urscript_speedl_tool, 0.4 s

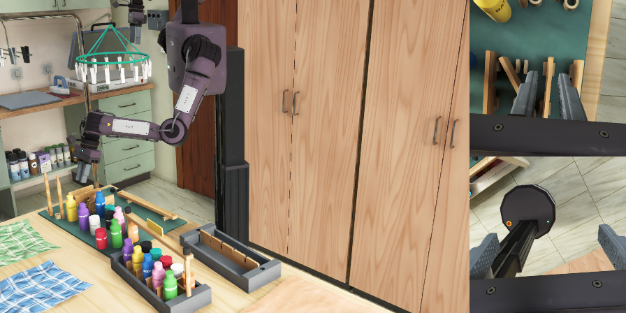R -438 262 2201, -9 99 -10, -39 6 92, 110. L -580 711 1713, -25 93 -25, -75 -3 66, 22. Base. Camera 827, 0 34 94, 100 0 0

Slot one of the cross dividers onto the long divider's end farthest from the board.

speedl(in_tool([-0.001, -0.003, -0.001, 0.00, 0.00, 0.00]), a=5) # right
rq_move(0) # right
speedl(in_tool([-0.027, 0.018, 0.077, 0.04, -0.03, 0.05]), a=5) # left
rq_move(204) # left
set_base([0.000, 0.000, 0.000])
